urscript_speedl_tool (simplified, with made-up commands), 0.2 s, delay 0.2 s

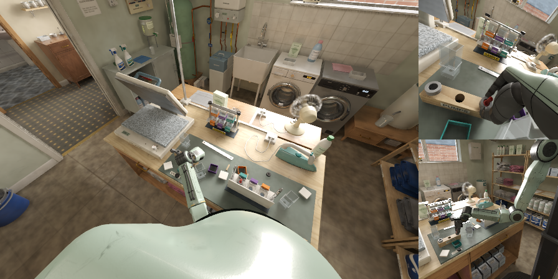R -102 860 529, -16 98 13, 64 0 77, 14, tips 18 31 148, 21 76 150, 8 52 84, -13 49 75. Base. Camera 944, 0 78 63, 100 0 0

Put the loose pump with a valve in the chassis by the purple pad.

speedl(in_tool([0.008, -0.001, -0.031, -0.01, 0.00, 0.00]), a=5)
rq_move(255)
set_thumb([0.003, 0.004, -0.005])
set_index([0.000, 0.000, 0.000])
set_middle([0.000, 0.000, -0.007])
set_ring([0.000, 0.003, -0.005])
set_base([0.000, 0.000, 0.00])
